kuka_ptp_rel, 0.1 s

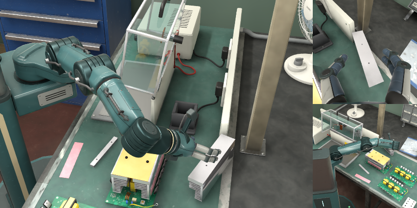R joints 61 30 66 40 55 83 -23, 306 -577 130, 82 2 -58, 11 -98 13, 74, tips 0 -45 122, 10 43 123, -10 43 123. Torso joints 567. Camera -170 -1097 838, 42 65 -63, 85 -53 1

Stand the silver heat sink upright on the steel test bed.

PTP_REL {A1 -0.22, A2 -0.28, A3 0.84, A4 -0.09, A5 0.18, A6 -0.82, A7 -0.35}
GRIP(71.0)
SET_thumb({thumb_x 0.0, thumb_y 2.3, thumb_z 0.0})
SET_index({index_x 0.0, index_y -2.3, index_z 0.0})
SET_middle({middle_x 0.0, middle_y -2.3, middle_z 0.0})
